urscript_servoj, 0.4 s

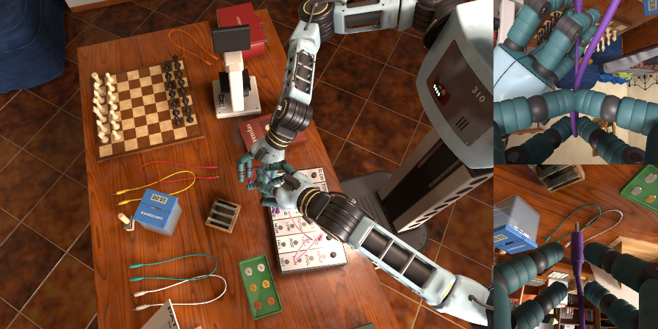R joints 74 29 -83 94 49 -61 -47, 599 -24 1017, 57 27 -78, -47 88 -4, 14, tips 19 -17 129, 19 14 128, -19 14 129, -19 -15 129. L joints 78 47 -80 101 -84 34 74, 572 21 1126, 41 -77 -50, 88 47 0, 0, tips 19 4 110, 19 -6 110, -19 -7 129, -19 6 129. Torso joints 776. Base. Camera 688 334 1874, -10 -43 -90, -96 27 -2
servoj([1.2862, 0.5081, -1.4458, 1.6487, 0.8491, -1.0669, -0.8285]) # right
rq_move(223) # right
set_thumb([0.019, -0.017, 0.129]) # right
set_index([0.019, 0.014, 0.128]) # right
set_middle([-0.019, 0.014, 0.129]) # right
set_ring([-0.019, -0.015, 0.129]) # right
servoj([1.3613, 0.8156, -1.3915, 1.7615, -1.4670, 0.5914, 1.2907]) # left
rq_move(255) # left
set_thumb([0.019, 0.004, 0.110]) # left
set_index([0.019, -0.006, 0.110]) # left
set_middle([-0.019, -0.007, 0.129]) # left
set_ring([-0.019, 0.006, 0.129]) # left
set_torso([0.776])
set_base([0.000, 0.000, 0.0000])

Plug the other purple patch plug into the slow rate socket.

servoj([1.2889, 0.4856, -1.4441, 1.6112, 0.8511, -1.0572, -0.8404]) # right
rq_move(193) # right
set_thumb([0.019, -0.022, 0.131]) # right
set_index([0.019, 0.022, 0.131]) # right
set_middle([-0.019, 0.022, 0.131]) # right
set_ring([-0.019, -0.022, 0.131]) # right
servoj([1.3611, 0.8139, -1.3912, 1.7602, -1.4666, 0.5910, 1.2901]) # left
set_thumb([0.019, -0.010, 0.097]) # left
set_index([0.019, 0.015, 0.088]) # left
set_middle([-0.019, -0.003, 0.128]) # left
set_ring([-0.019, 0.003, 0.128]) # left
set_base([0.000, 0.000, 0.0001])
